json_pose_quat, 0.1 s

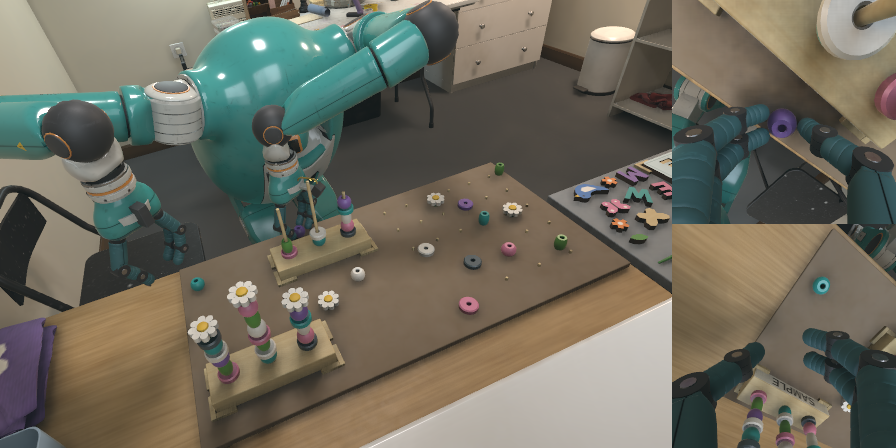R 367 -379 156, -1 0 -100, -43 90 1, 33, tips 0 -26 146, 12 24 146, -12 25 147. L 303 -116 35, 0 0 -100, 42 -91 0, 24, tips 0 21 146, 12 -21 147, -12 -20 147. Base. Camera 909 -345 581, -67 35 -65, 55 83 -12
{"right": {"position": [0.367, -0.379, 0.156], "rotation": [0.004, 0.223, -0.975, -0.003], "gripper": 0.033, "thumb": [0.000, -0.026, 0.146], "index": [0.012, 0.024, 0.146], "middle": [-0.012, 0.025, 0.147]}, "left": {"position": [0.303, -0.116, 0.035], "rotation": [0.001, -0.976, -0.217, 0.000], "gripper": 0.024, "thumb": [0.000, 0.021, 0.146], "index": [0.012, -0.021, 0.147], "middle": [-0.012, -0.020, 0.147]}, "base": [0.000, 0.000, 0.000]}

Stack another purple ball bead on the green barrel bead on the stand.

{"right": {"index": [0.012, 0.023, 0.146], "middle": [-0.012, 0.024, 0.147]}, "left": {"position": [0.303, -0.115, 0.030], "rotation": [0.000, -0.976, -0.217, 0.000], "gripper": 0.015, "thumb": [0.000, 0.017, 0.146], "index": [0.012, -0.017, 0.147], "middle": [-0.012, -0.017, 0.147]}}
